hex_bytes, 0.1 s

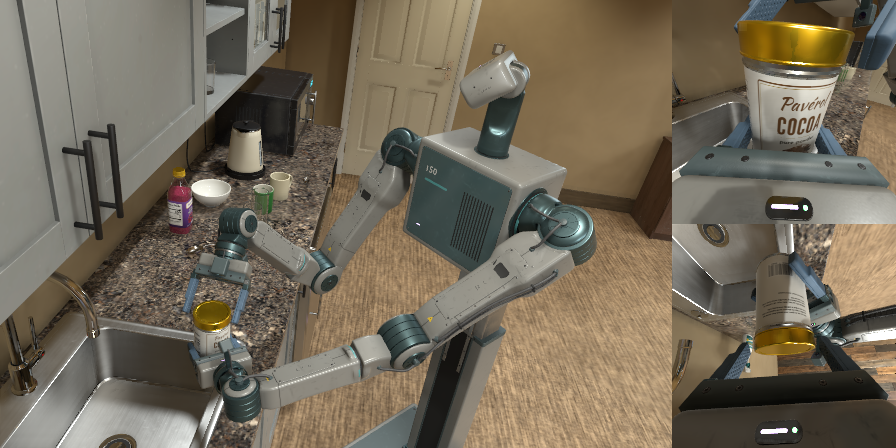R -182 766 886, -15 67 -73, 98 0 -20, 100. L -187 869 899, -47 18 86, 88 0 48, 77. Camera 1028, 6 50 86, 99 -11 0

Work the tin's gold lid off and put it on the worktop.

7FE7FA80180080080074880080080080080080064B
